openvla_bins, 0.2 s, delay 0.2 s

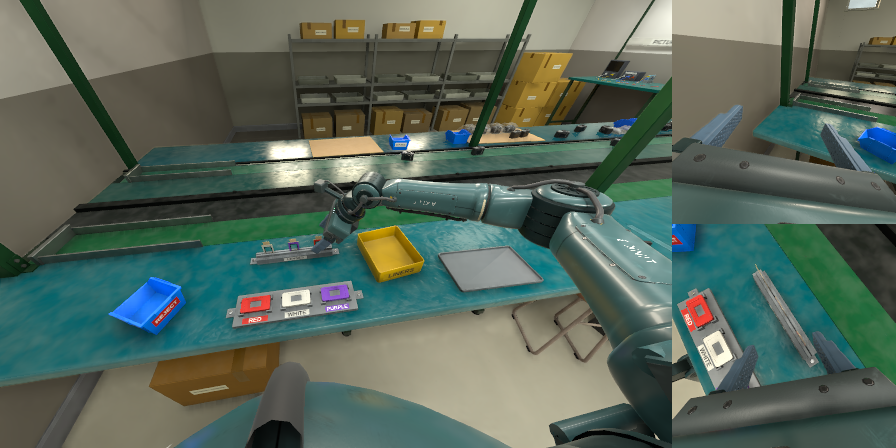R -41 33 607, -53 49 69, 19 -72 66, 78. L -673 267 136, -51 -49 71, 85 -17 49, 110. Base. Head -10 40. Camera 533, 0 -77 -64

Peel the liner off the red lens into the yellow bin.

126 124 134 130 110 111 180 128 128 128 128 128 128 255 128 128 128 128 128
